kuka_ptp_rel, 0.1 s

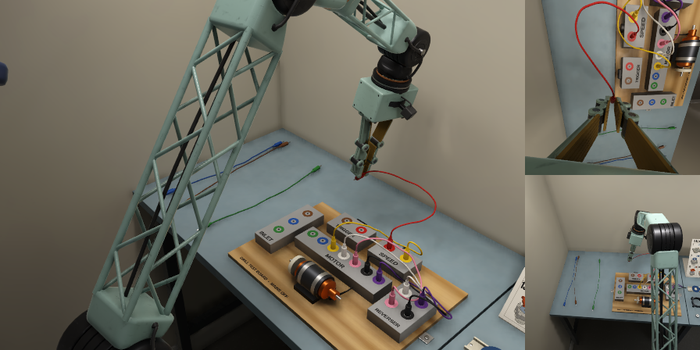R joints 82 33 91 12 62 100, 202 -758 167, 17 12 -98, 12 98 15, 11. Torso joints 28. Camera -551 133 897, 67 -51 -55, -62 -78 -4

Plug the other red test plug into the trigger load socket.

PTP_REL {A1 -2.74, A2 -0.59, A3 1.01, A4 -7.56, A5 0.68, A6 7.36}
GRIP(0.3)
